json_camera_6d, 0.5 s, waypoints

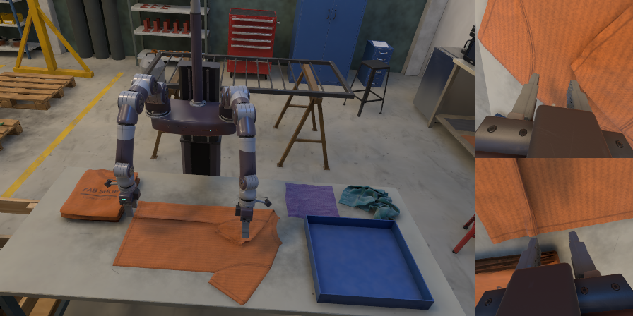R -467 229 1405, -5 81 58, -4 58 -81, 44. L 33 312 1334, -5 96 26, 3 -26 97, 44. Base. Camera 1952, 5 -81 -58
{"right": {"position": [-0.467, 0.229, 1.405], "rotation": [0.998, 0.063, -0.010, -0.045, 0.579, -0.814], "gripper": 0.044}, "left": {"position": [0.033, 0.312, 1.334], "rotation": [-0.998, -0.061, 0.014, 0.029, -0.257, 0.966], "gripper": 0.044}, "base": [0.000, 0.000, 0.000]}

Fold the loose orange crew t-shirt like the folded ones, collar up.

{"right": {"position": [-0.467, 0.221, 1.394], "rotation": [0.998, 0.063, -0.010, -0.045, 0.581, -0.813], "gripper": 0.044}, "left": {"position": [0.034, 0.300, 1.330], "rotation": [-0.998, -0.061, 0.013, 0.027, -0.236, 0.971], "gripper": 0.044}, "base": [0.000, 0.000, 0.000]}
